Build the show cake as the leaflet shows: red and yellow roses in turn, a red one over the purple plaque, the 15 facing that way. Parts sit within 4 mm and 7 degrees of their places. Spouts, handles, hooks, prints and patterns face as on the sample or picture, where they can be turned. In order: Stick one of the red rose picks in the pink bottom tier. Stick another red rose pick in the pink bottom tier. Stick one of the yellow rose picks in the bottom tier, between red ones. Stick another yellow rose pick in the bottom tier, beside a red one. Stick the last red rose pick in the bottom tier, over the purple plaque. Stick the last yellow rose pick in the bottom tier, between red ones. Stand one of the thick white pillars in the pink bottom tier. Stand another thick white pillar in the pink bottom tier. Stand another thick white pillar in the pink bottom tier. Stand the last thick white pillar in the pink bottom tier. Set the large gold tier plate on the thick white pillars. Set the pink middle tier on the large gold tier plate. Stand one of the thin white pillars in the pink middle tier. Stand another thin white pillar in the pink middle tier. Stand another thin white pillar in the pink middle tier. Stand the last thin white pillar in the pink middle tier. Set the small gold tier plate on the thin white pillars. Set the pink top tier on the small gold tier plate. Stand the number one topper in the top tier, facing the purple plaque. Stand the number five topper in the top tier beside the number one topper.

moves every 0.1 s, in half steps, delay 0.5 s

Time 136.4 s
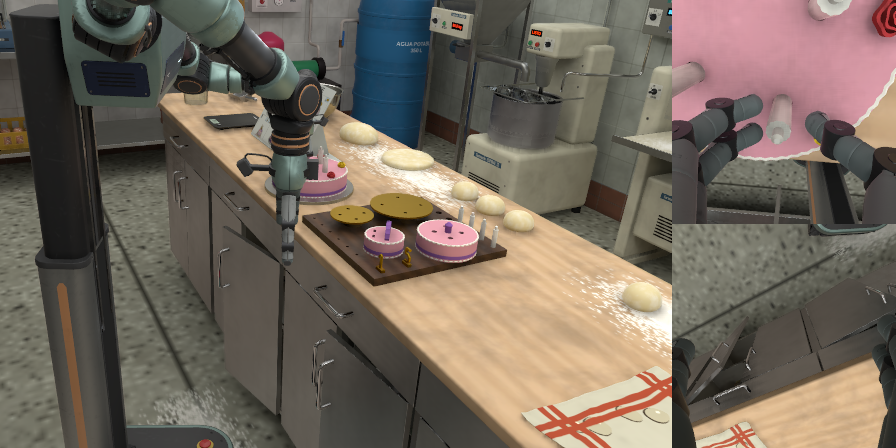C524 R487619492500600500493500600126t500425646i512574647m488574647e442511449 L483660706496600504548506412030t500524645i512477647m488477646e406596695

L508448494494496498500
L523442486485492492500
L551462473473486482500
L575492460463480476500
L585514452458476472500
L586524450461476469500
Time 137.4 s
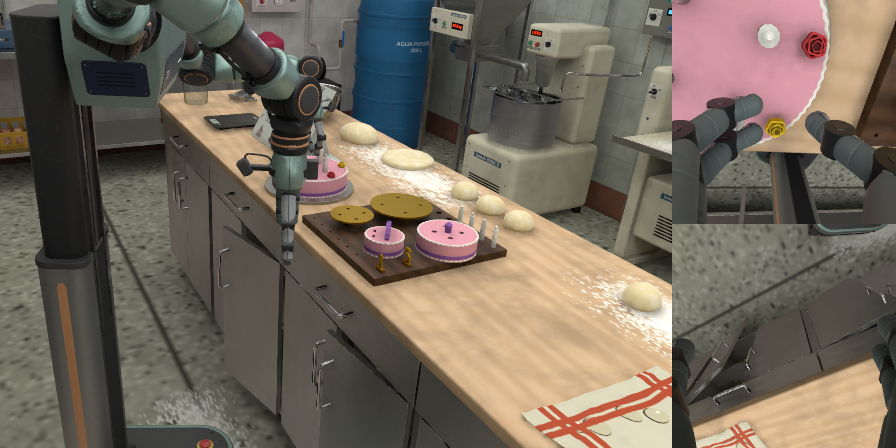C524 R487619492500600500493500600126t500425646i512574647m488574647e442511449 L494649699509599486556484419030t500524645i512477647m488477646e411592698

L575528454471478464500
L565524462478480467500
L550518470483484474500
L531510480489490482500
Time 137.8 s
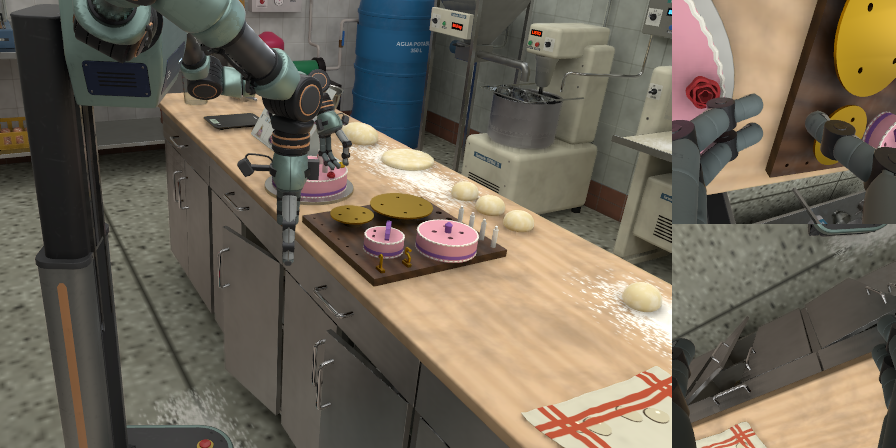C524 R487619492500600500493500600126t500425646i512574647m488574647e442511449 L514655688536586463560448439030t500524645i512477647m488477646e416599691

L515504489
L503500497500498497500
hold
hold
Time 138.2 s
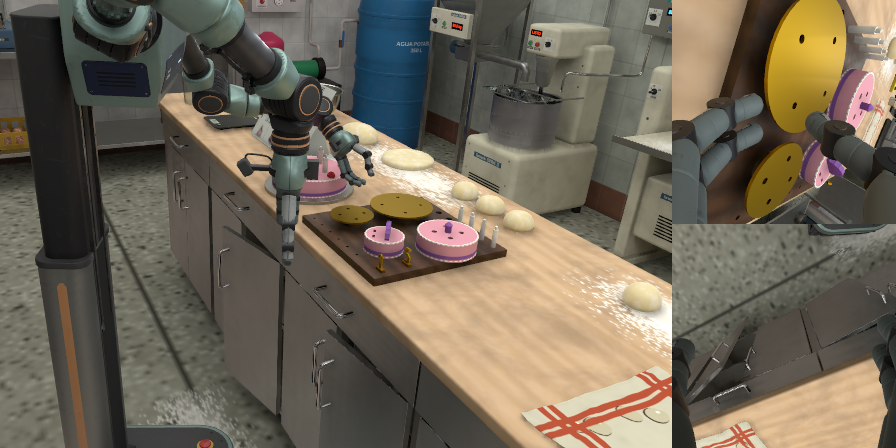C524 R487619492500600500493500600126t500425646i512574647m488574647e442511449 L532661678562564455552423463030t500524645i512477647m488477646e422606680

Lt500492501i500489500m500490501
Lt500481496i500487500m500486501
Lt500477492i500487500m500486500
Lt500477490i500491500m500491500
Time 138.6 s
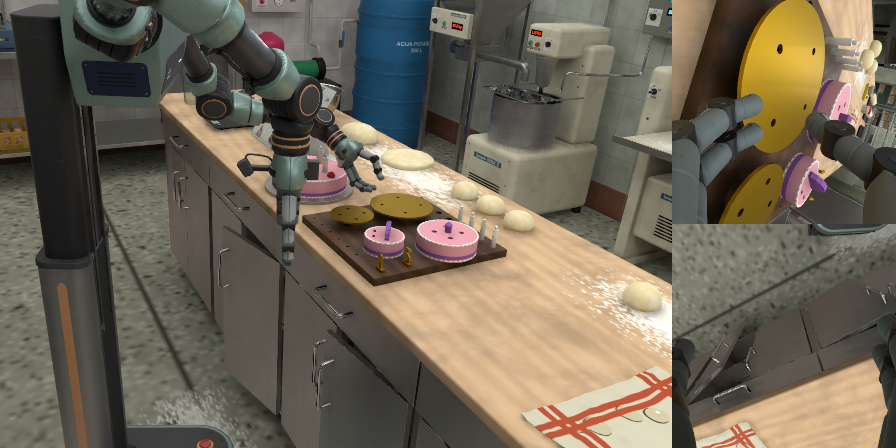C524 R487619492500600500493500600126t500425646i512574647m488574647e442511449 L537662676569556455547417469030t500524645i512477647m488477646e424608677

Lt500480490
Lt500487493
hold
Lt500497498
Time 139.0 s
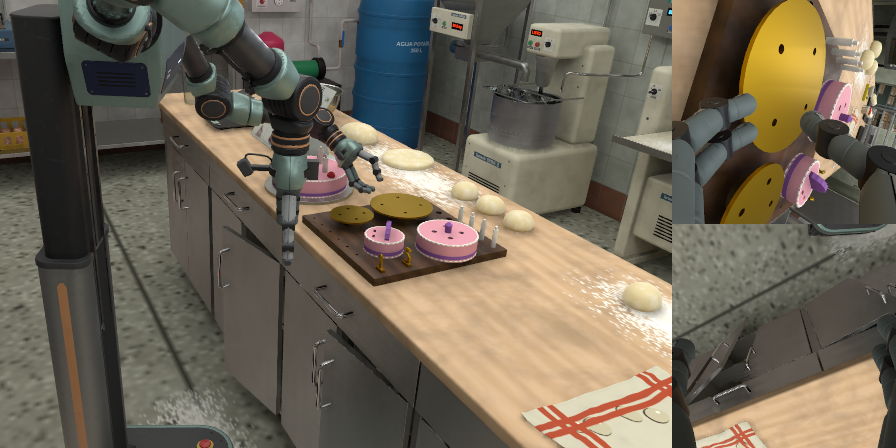C524 R487619492500600500493500600126t500425646i512574647m488574647e442511449 L537662676569556455547417469030t500517645i512470647m488470647e424608677

hold
hold
Lt500499497
Lt500500498
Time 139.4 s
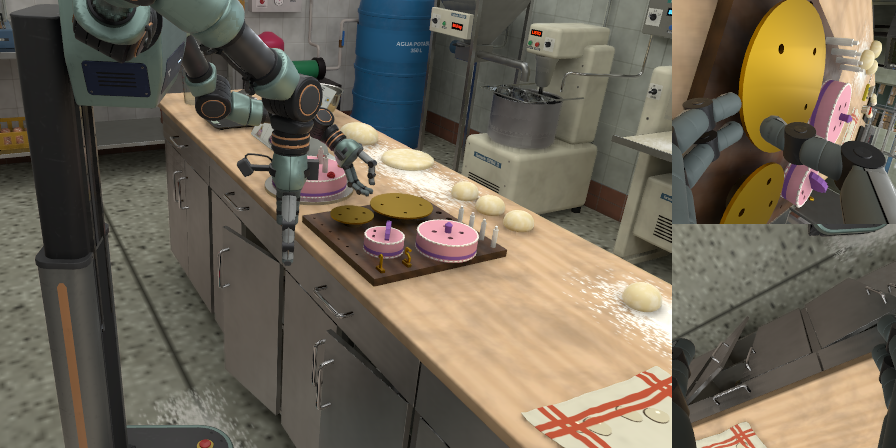C524 R487619492500600500493500600126t500425646i512574647m488574647e442511449 L537662675569556455547417469013t500491634i512461647m488462647e424608677

L497500500t500500498
L500512497t500500498
L504524495498500499500t500499497
L512526489498500496500t500499497
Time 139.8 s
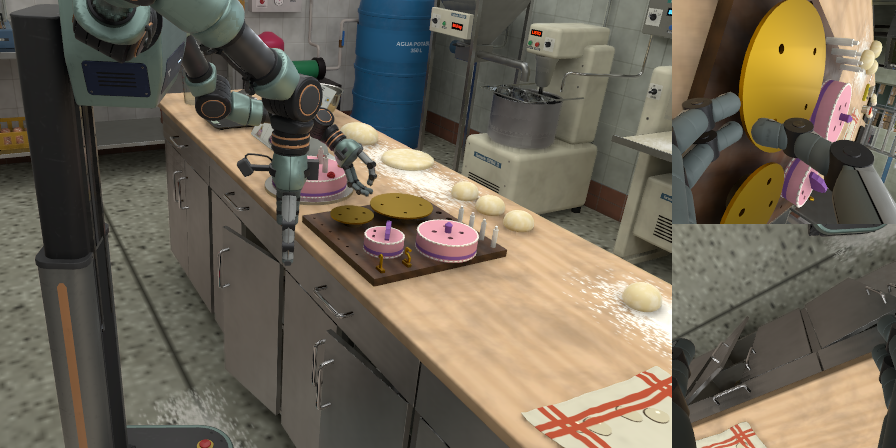C524 R487619492500600500493500600126t500425646i512574647m488574647e442511449 L537662676569556455547417469009t500487630i512461647m488461647e424608677

L520524486497498495500t500499497
L520512486495498493500t500499497
L515502489495500490500
L511498491494500489500t500500499
L509498492494500489500t500500501
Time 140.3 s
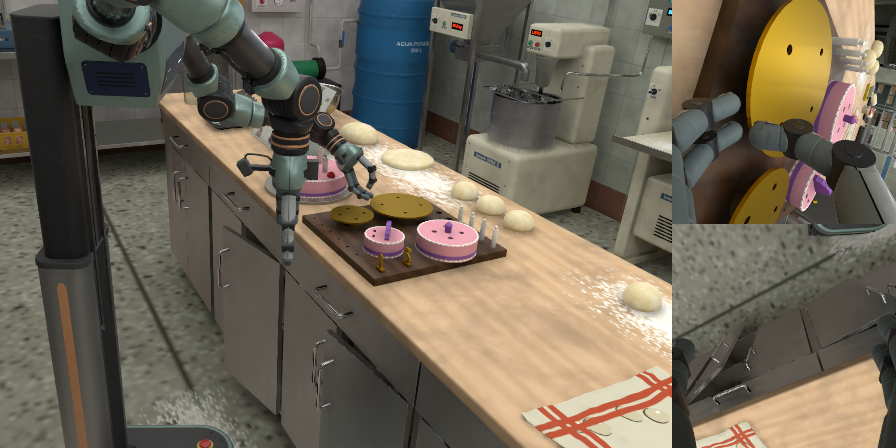C524 R487619492500600500493500600126t500425646i512574647m488574647e442511449 L538666675570556454547417470009t500487627i512461647m488461647e426608675

L514498491495500490500t500500501
L519496485494500492500t500499498
L523496483t500500497
L520498486t500500497
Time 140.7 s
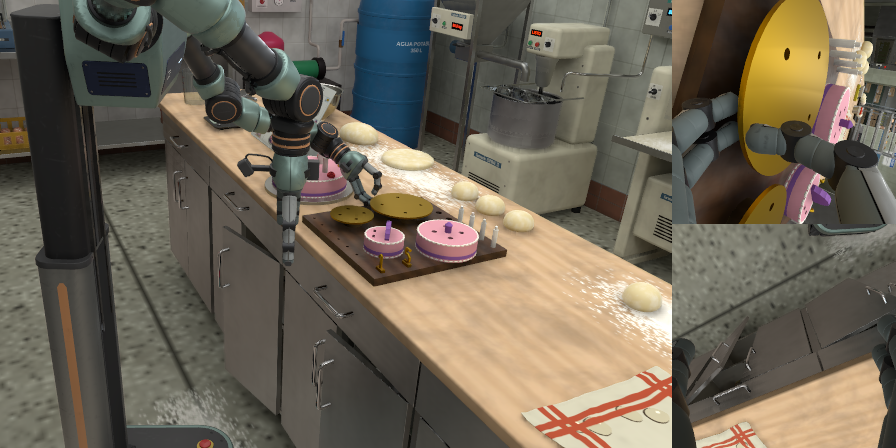C524 R487619492500600500493500600126t500425646i512574647m488574647e442511449 L542669672573549453541413473008t500486624i512461647m488461647e431608672

L511498491
hold
hold
hold
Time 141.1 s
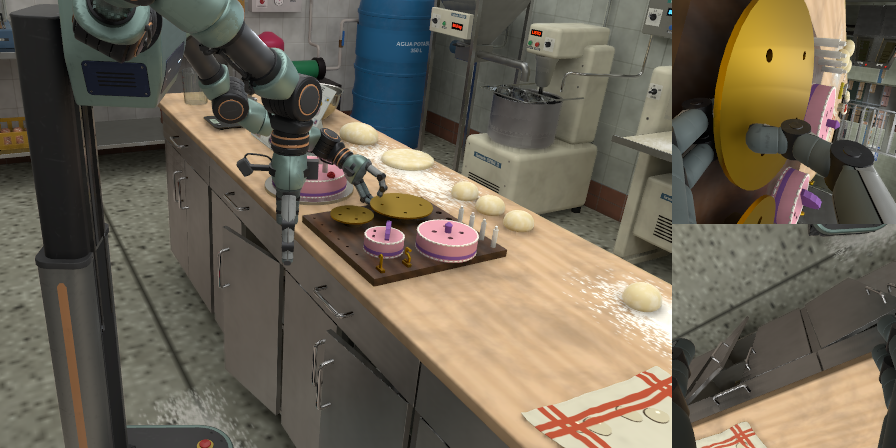C524 R487619492500600500493500600126t500425646i512574647m488574647e442511449 L547668669576542451535409477007t500485623i512461647m488461647e438607669

Lt500500501
hold
Lt500500501i500514500m500514500
Lt500500502i500512501m500512501
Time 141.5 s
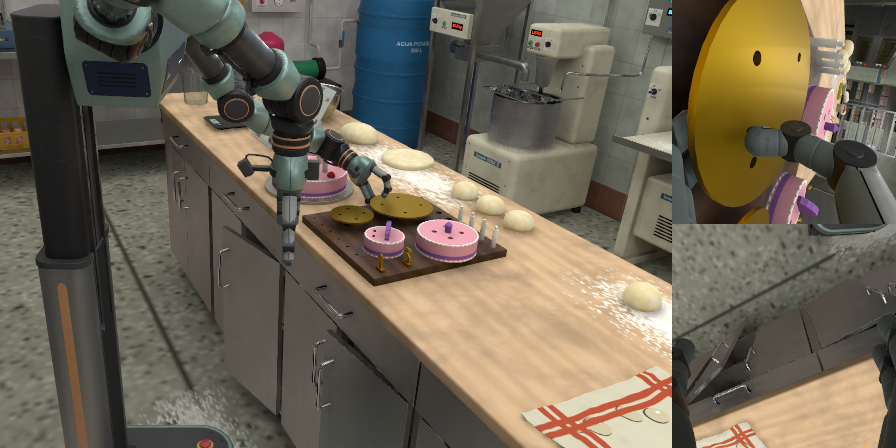C524 R487619492500600500493500600126t500425646i512574647m488574647e442511449 L549668667576542451536409477007t500486621i512461647m488461647e440606668

Li500512501m500512501
Lt500500501i500512500m500512500
Lt500500498i500513499m500513499
Lt500502499i500514498m500514498
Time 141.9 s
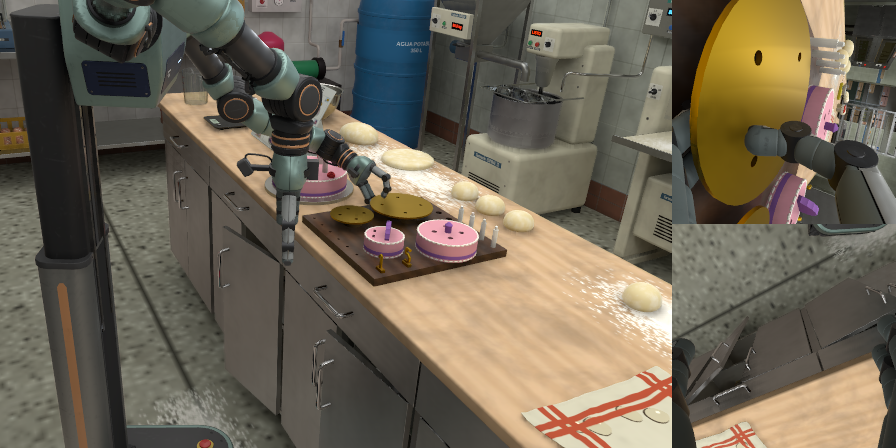C524 R487619492500600500493500600126t500425646i512574647m488574647e442511449 L549668668576542451536409477007t500486622i512461647m488462647e440606668

Lt500504500i500512498
Lt500503499
Lt500501498m500509498
L500494497500500497500t500497495
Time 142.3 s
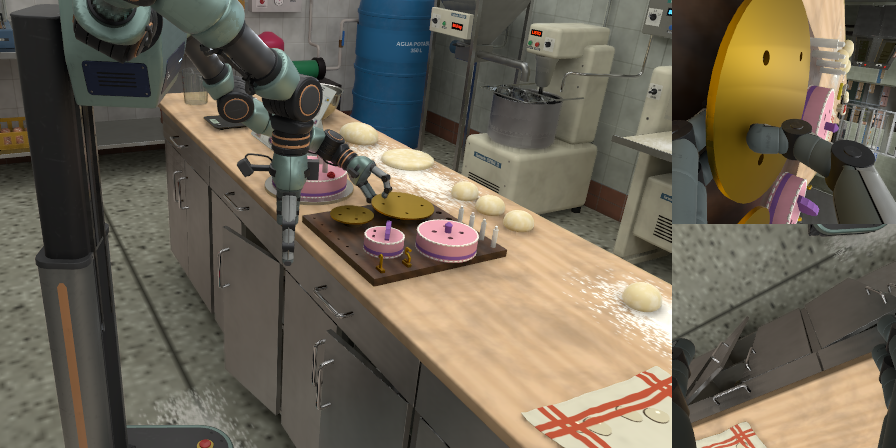C524 R487619492500600500493500600126t500425646i512574647m488574647e442511449 L549668668576542451536409477000t500487624i512474648m488474649e440606668

hold
hold
hold
L498484499497500495500
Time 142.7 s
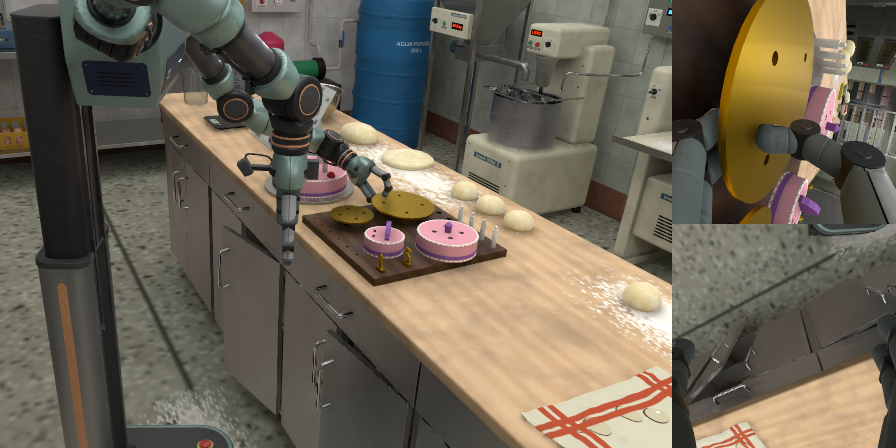C524 R487619492500600500493500600126t500425646i512574647m488574647e442511449 L548669668576543451536410477000t500492624i512479649m488478649e439606668

L498472499494500489500
L498468499491500486500
L494472500492500488500
L495480503
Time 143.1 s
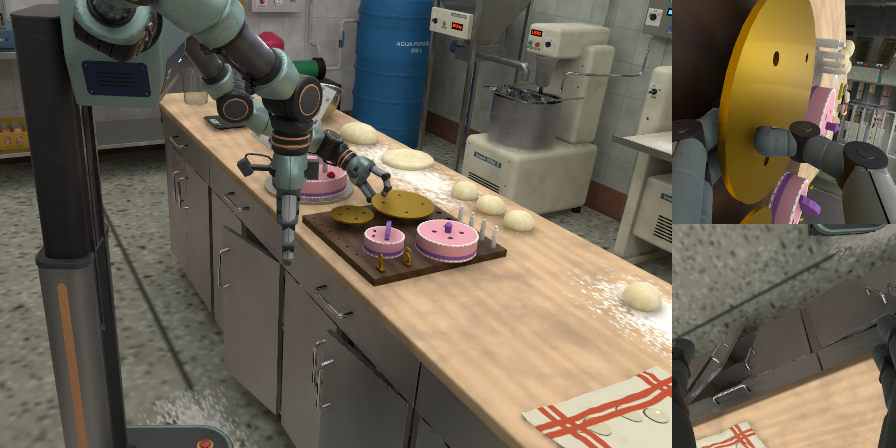C524 R487619492500600500493500600126t500425646i512574647m488574647e442511449 L548669668576543451536409477000t500491621i512479648m488478649e439606668

hold
L497496500498500499500
hold
Lm500505499
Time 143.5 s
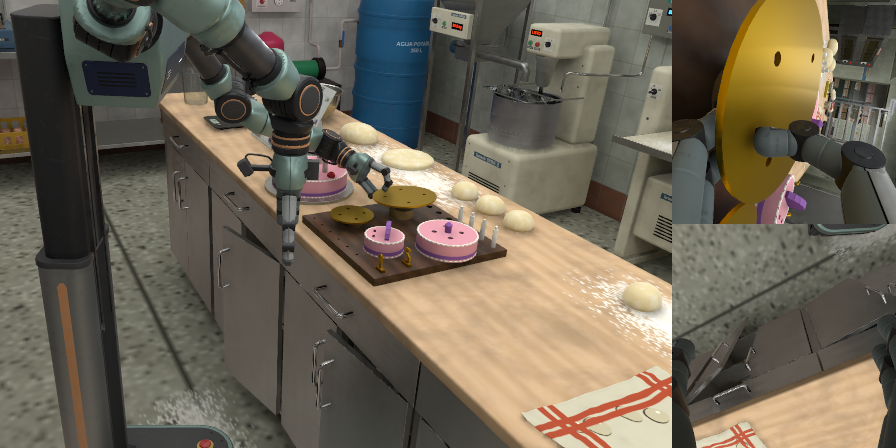C524 R487619492500600500493500600126t500425646i512574647m488574647e442511449 L549664668579535449529406481000t500491621i512480648m488480648e438607669

L497494500
L496480499500496500500
L494466500503490503500
L490450499503486505500
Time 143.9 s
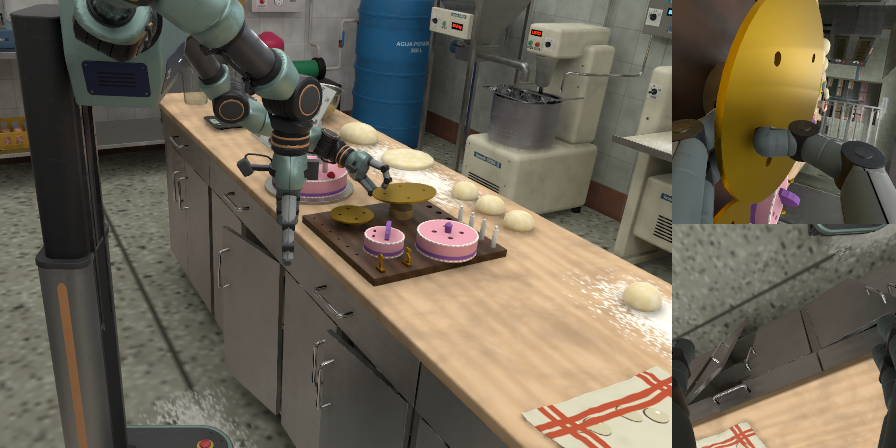C524 R487619492500600500493500600126t500425646i512574647m488574647e442511449 L548662668579533449527405482000t500490621i512480648m488480648e437607669

L486438498502482507500
L481432497502478507500
L477426496502476507500
L476424495502476507500
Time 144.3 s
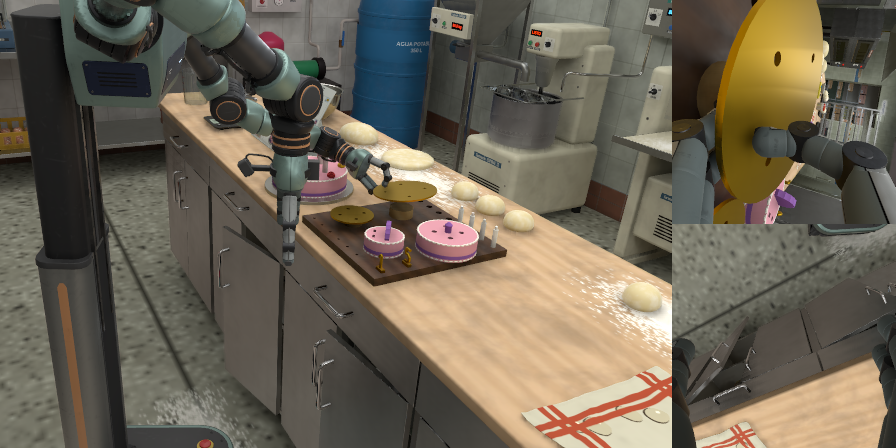C524 R487619492500600500493500600126t500425646i512574647m488574647e442511449 L548660668580533451528406483000t500490621i512480648m488480649e434608669

L471436496502478507500
L471456496500482506500
L483476498
L494492500
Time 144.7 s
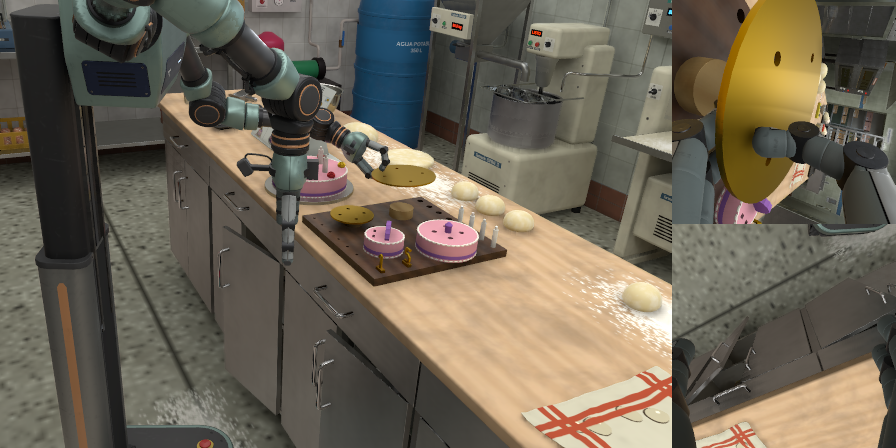C524 R487619492500600500493500600126t500425646i512574647m488574647e442511449 L545648668584540464537408484000t500490621i512480648m488480649e421611672

hold
hold
B500500501
B500498508
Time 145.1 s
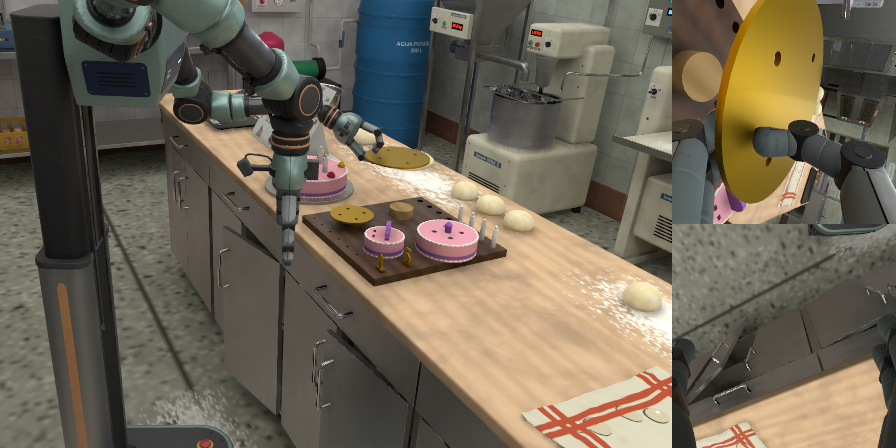C524 R487619492500600500493500600126t500425646i512574647m488574647e442511449 L540636667586545477543411489000t500490621i512480648m488480649e410611675

B500494521
B500490535
B500487549
B501485557
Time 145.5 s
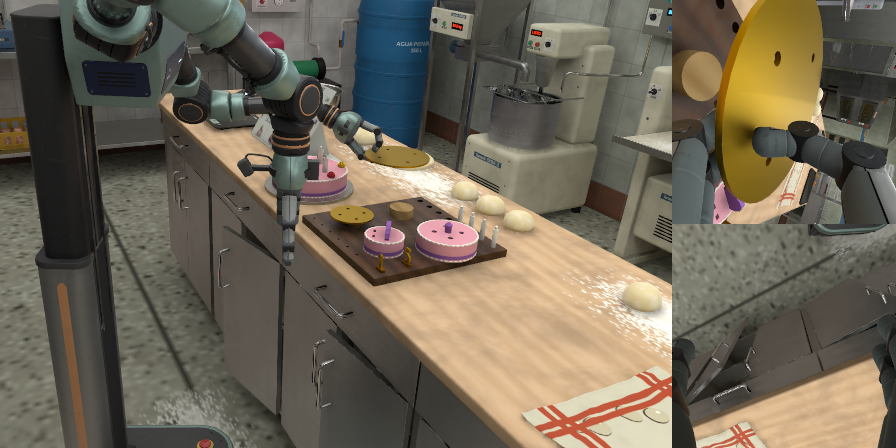C524 R487619492500600500493500600126t500425646i512574647m488574647e442511449 L540636668586545477543411489000t500490621i512480648m488480649e410611676

B501483566
B501482571
B501481572
B501481572
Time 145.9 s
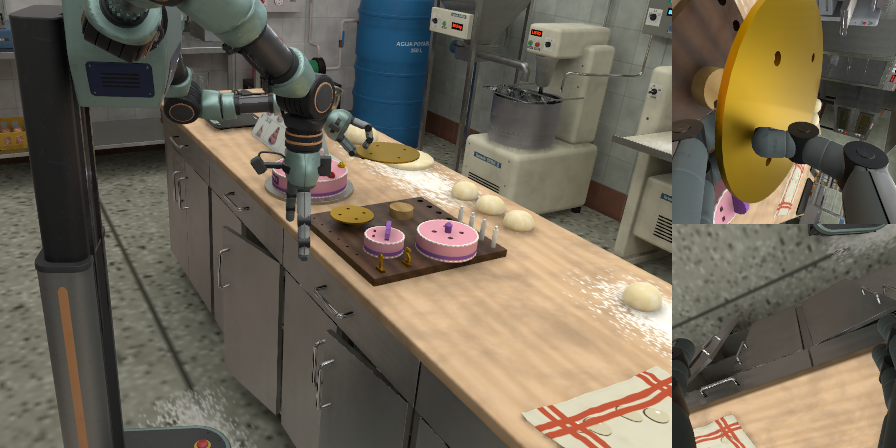C524 R494619497500600500485500599126t500425646i512574647m488574647e450511450 L532636676588545484544411493000t500490620i512480648m488480649e404611674

L496496498500498500500 B501482567
B501484561
L497498499 B501486554
B500490541
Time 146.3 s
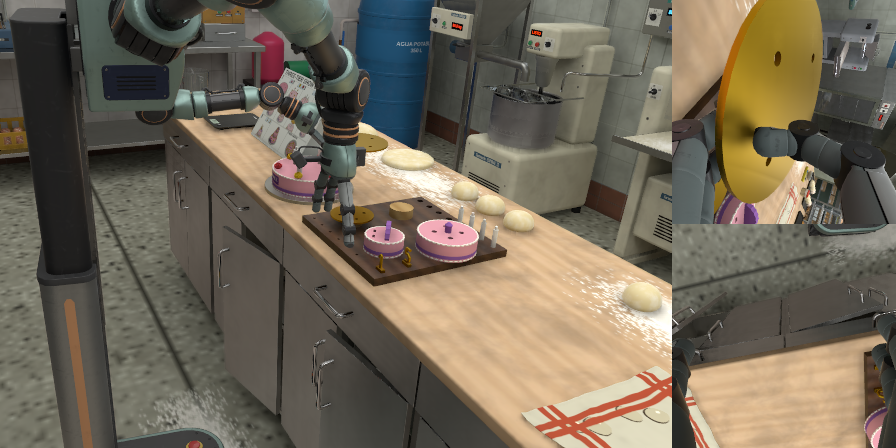C524 R509619512500600500465500594126t500425646i512574647m488574647e474511457 L510636695589545502545411502000t500490621i512480648m488480649e386611668

B500493528
B500497514
hold
hold
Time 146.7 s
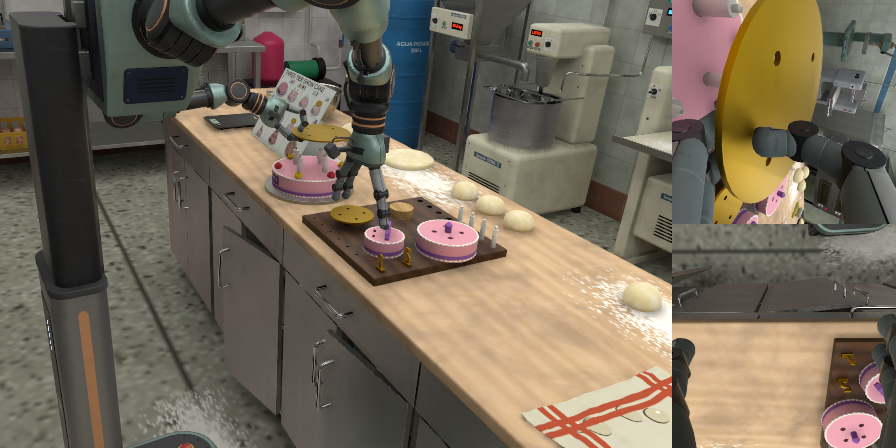C524 R520619529500600500447500585126t500425646i512574647m488574647e499511469 L485636709587545521544411511000t500490621i512480648m488480649e368611657

hold
hold
hold
L499500498
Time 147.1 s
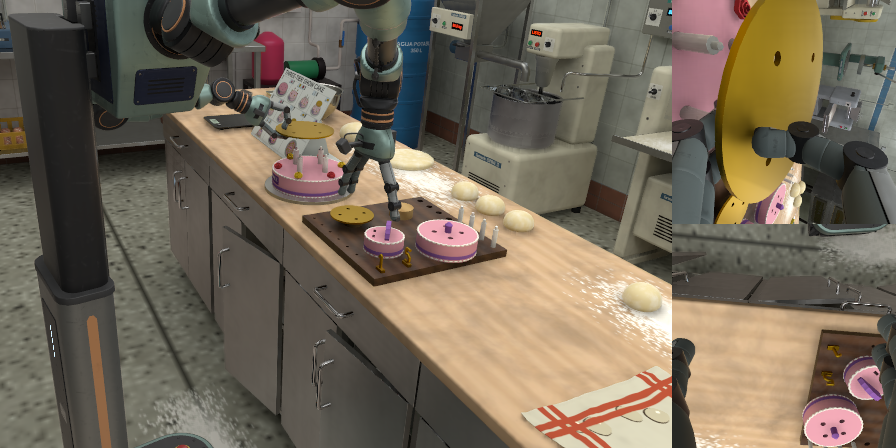C524 R524619536500600500441500581126t500425646i512574647m488574647e509511476 L475636713585545527543411514000t500490620i512480648m488480649e361611651

L504510501
L511522503
L518536505
L520542504499500498500
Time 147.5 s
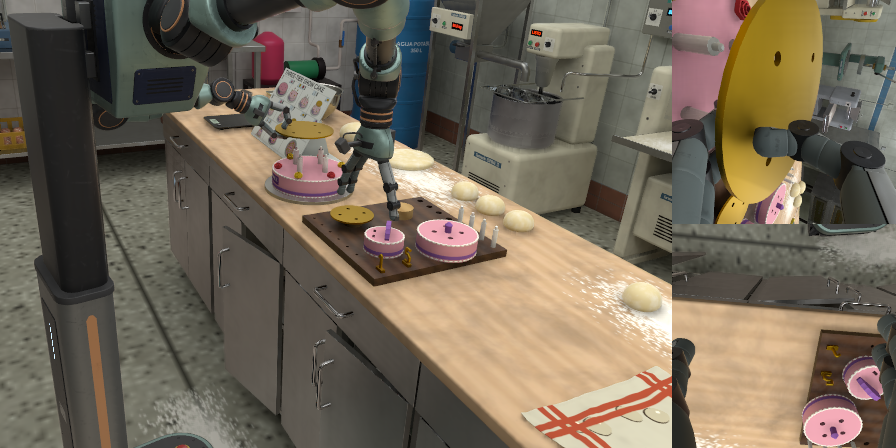C524 R523619536500600500441500581126t500425646i512574647m488574647e508511476 L475636713585545527543411514000t500491621i512480648m488480649e361611651

L513540502
L504528501501500498500
L499514498
hold
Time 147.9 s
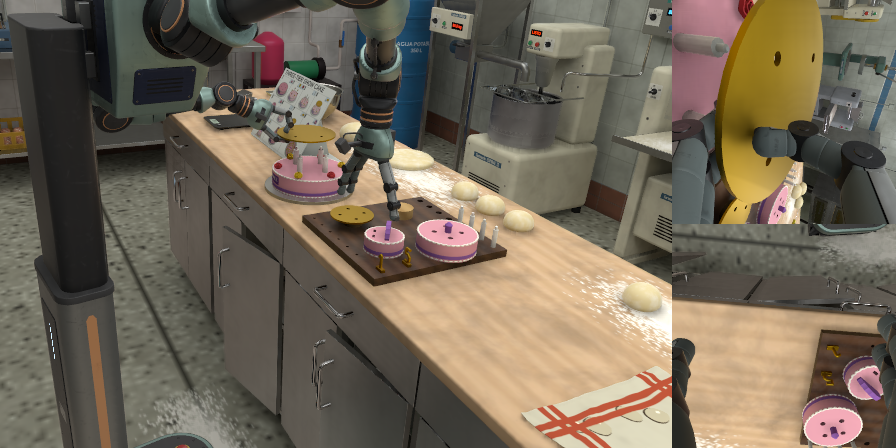C524 R523619536500600500441500581126t500425646i512574647m488574647e508511476 L477640714585545527543411514000t500490621i512480648m488480649e363612650

hold
hold
L498508501
L498518501500500500500
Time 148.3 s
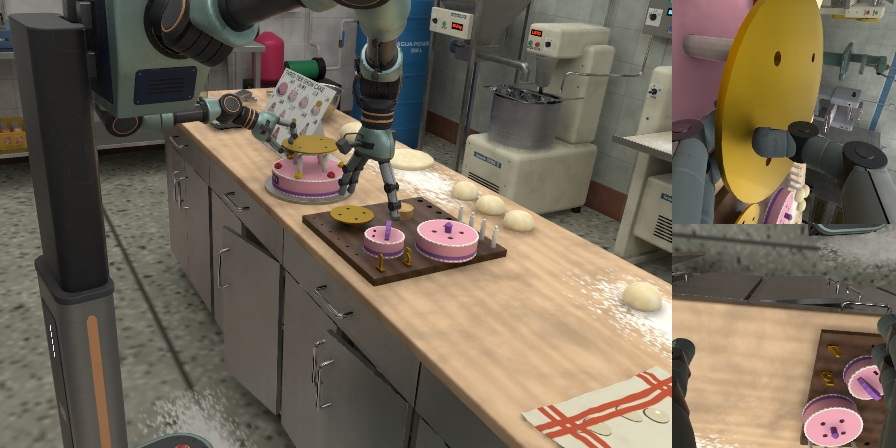C524 R524619536500600500441500581126t500425646i512574647m488574647e508511476 L480648714586544527542410514000t500490620i512480648m488480649e369614647

L498518499
L498512499500500500500
L498510499
L498508499
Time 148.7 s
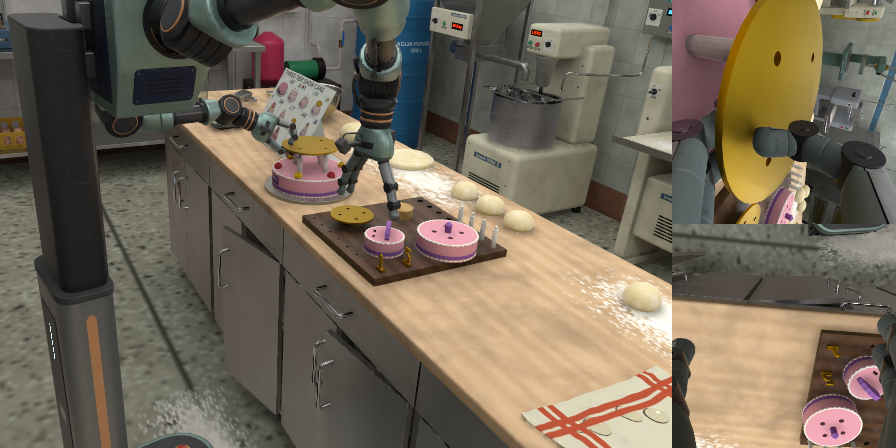C524 R523619536500600500441500581126t500425646i512574647m488574647e508511476 L480648714586544527542410514000t500491621i512480648m488480649e370614647

hold
hold
hold
L498498499t500500501i500488500m500488500
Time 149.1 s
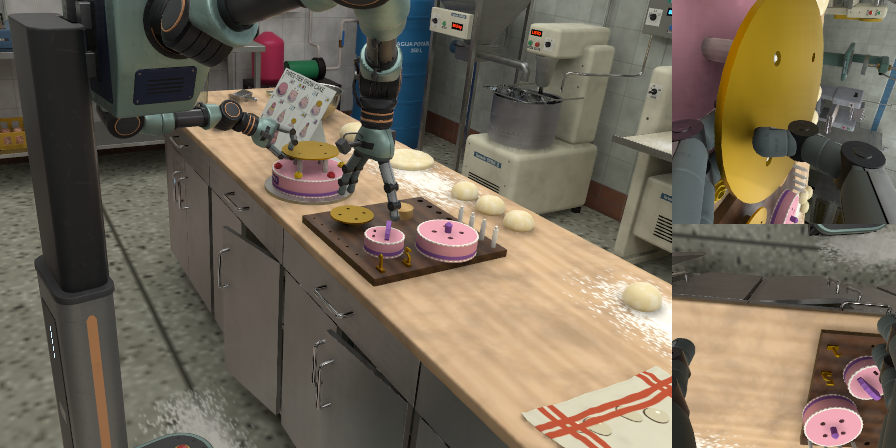C524 R524619536500600500441500581126t500425646i512574647m488574647e508511476 L480653714585544527542410514000t500490621i512480648m488480649e371615646

Lt500500501
Li500489499m500489499
Lt500500499i500492499m500493499
Lt500500499i500498499m500498499
Li500500499m500500499
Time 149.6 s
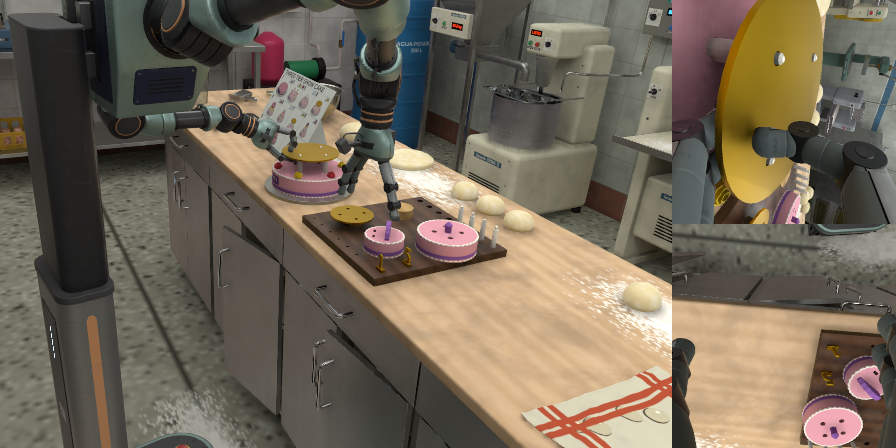C524 R524619536500600500441500581126t500425646i512574647m488574647e508511476 L480654714585544527542410514000t500490620i512480648m488480649e371615646

Li500502499
Lm500501499
hold
hold
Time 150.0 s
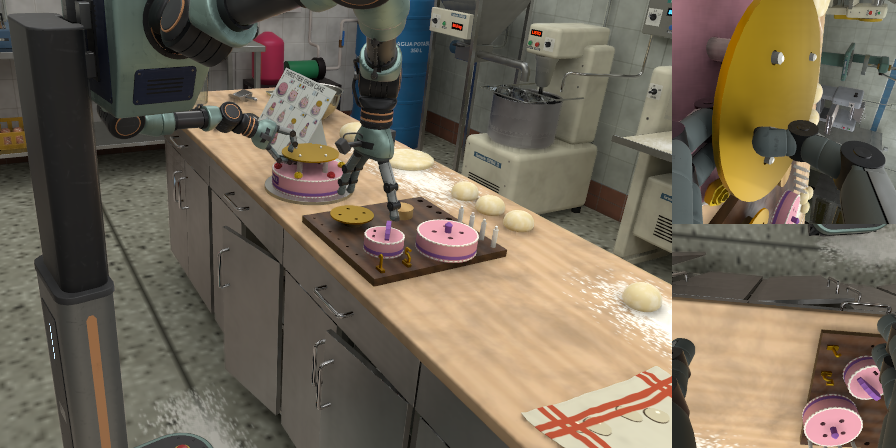C524 R524619536500600500441500581126t500425646i512574647m488574647e508511476 L480654714586544527542410514006t500490621i512467648m488468648e371615646

L489494497
L479490494
L472492492
L468496491
L466498489
L463498488
L454494485
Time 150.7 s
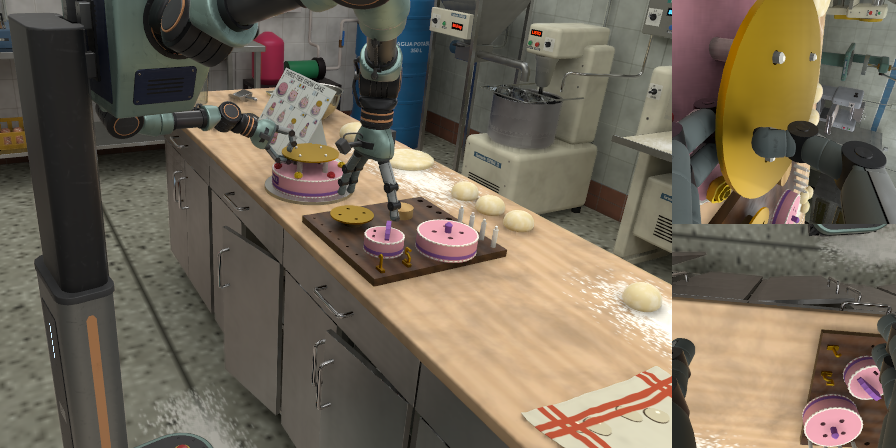C524 R524619536500600500441500581126t500425646i512574647m488574647e508511476 L479653714585544527542410514004t500490620i512469647m488469647e370615646

L449484482
L458472485
L474466491
L488476495
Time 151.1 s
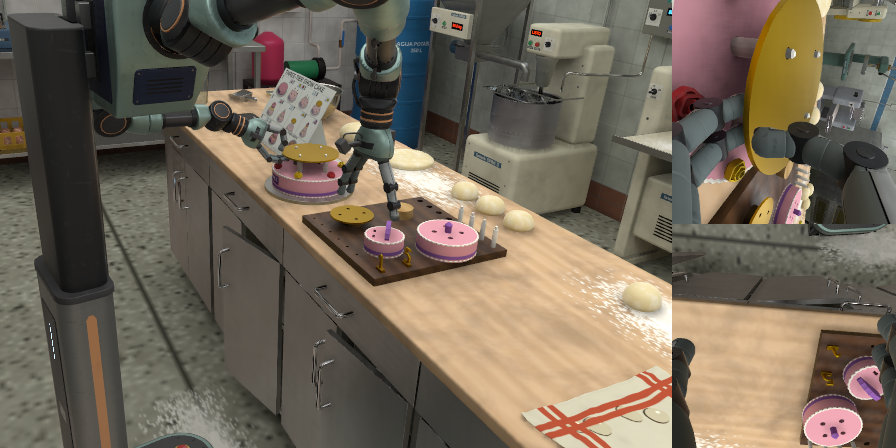C524 R523619536500600500441500581126t500425646i512574647m488574647e508511476 L472653712585544527542410514004t500490620i512469647m488469647e363614646

hold
hold
hold
L503488497498504507500t500506509i500511500m500511500
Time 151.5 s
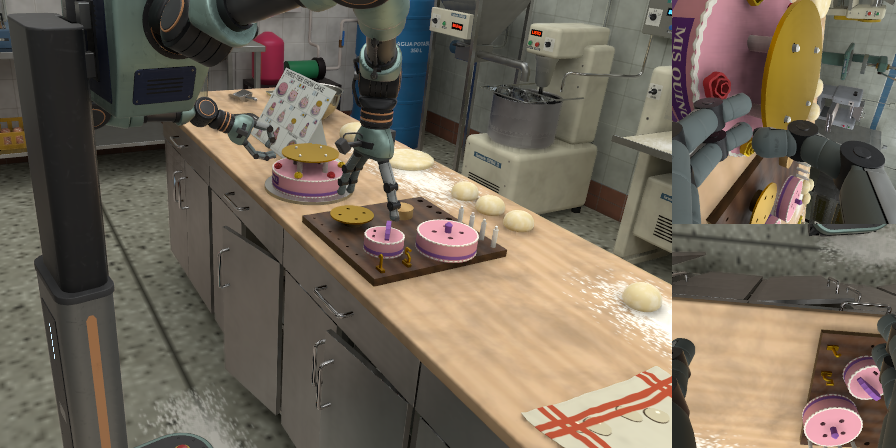C524 R523619536500600500441500581126t500425646i512574647m488574647e508511476 L463649709585544527542410514004t500490620i512469647m488469647e351610646

L507480496496508514500t500523522
L518478490495512525500t500530523
L531486484491516534500
L542494481490520545500
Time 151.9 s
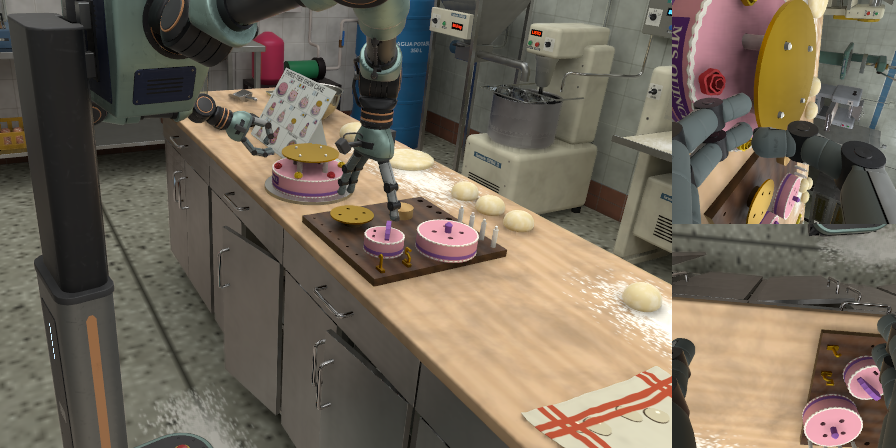C524 R524619536500600500441500581126t500425646i512574647m488574647e508511476 L462647709585544527542410514004t500490620i512469647m488469647e348609647

L550500479493522552500t500505501
L553504476494524556500
L551508474496526556500
L550508472498526555500
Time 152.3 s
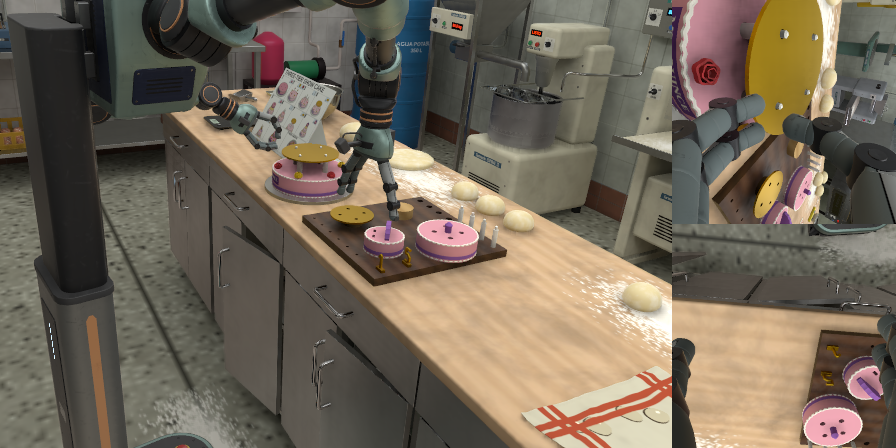C524 R523619536500600500441500581126t500425646i512574647m488574647e508511476 L466644707580557519555418514017t500513642i512479647m488479647e351608651

L552508472500524554500
L548508473503522551500
L544506474506522548500
L534504479508518539500
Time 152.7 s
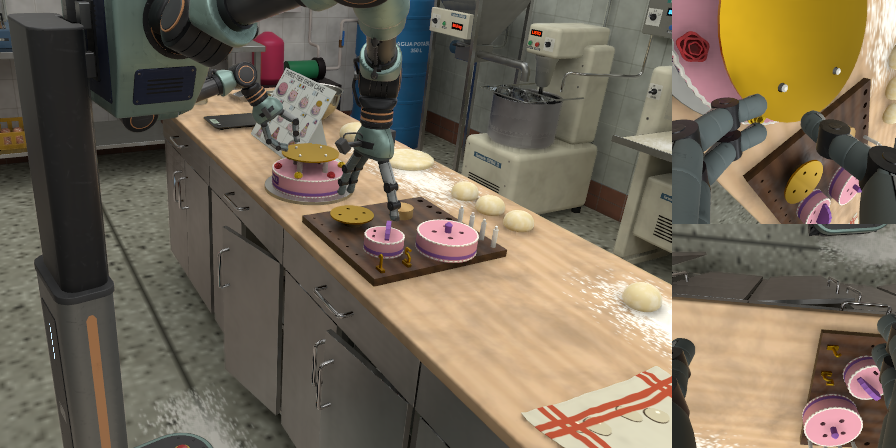C524 R524619536500600500441500581126t500425646i512574647m488574647e508511476 L476645702555584504583445506024t500521645i512480647m488480647e378612653

L525502486507514529500
L510500493505508515500
hold
hold
